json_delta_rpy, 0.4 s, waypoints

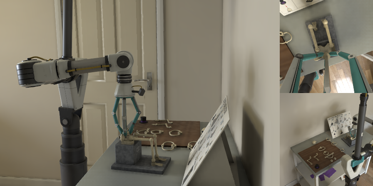R 493 -436 134, -1 0 -100, -73 -69 1, 22, tips 0 -17 199, 16 9 199, -14 8 199. Camera 897 -1583 485, -28 95 -16, 96 28 -3

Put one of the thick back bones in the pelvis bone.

{"arm": {"position": {"x": 0.0, "y": 0.4, "z": -13.9}, "rotation": {"roll": 0.1, "pitch": -0.2, "yaw": 0.0}, "grip": 0.12, "thumb": {"thumb_x": 0.0, "thumb_y": -0.1, "thumb_z": 0.0}, "index": {"index_x": 0.8, "index_y": -0.2, "index_z": 0.5}, "middle": {"middle_x": -0.4, "middle_y": 0.1, "middle_z": 0.4}}}
